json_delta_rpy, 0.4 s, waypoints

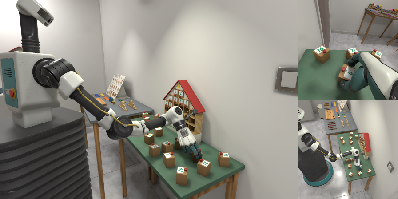R 420 -635 41, 24 -33 -91, -81 -59 0, 42, tips 15 17 124, 24 75 125, 7 75 125, -10 40 65, -21 40 59. Base. Camera -318 -856 506, 80 54 -24, 56 -83 -2

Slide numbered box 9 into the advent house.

{"arm": {"position": {"x": 16.6, "y": 11.2, "z": 50.0}, "rotation": {"roll": -1.4, "pitch": 3.5, "yaw": 13.3}, "grip": 0.26, "thumb": {"thumb_x": 1.0, "thumb_y": 17.9, "thumb_z": -3.0}, "index": {"index_x": -1.1, "index_y": -9.0, "index_z": -1.0}, "middle": {"middle_x": -1.0, "middle_y": -9.0, "middle_z": -2.1}, "ring": {"ring_x": 0.0, "ring_y": 0.0, "ring_z": -4.3}, "little": {"little_x": 0.9, "little_y": 1.0, "little_z": -4.1}}, "base": {"forward": -0.1, "left": -0.6, "turn_left": 0.0}}
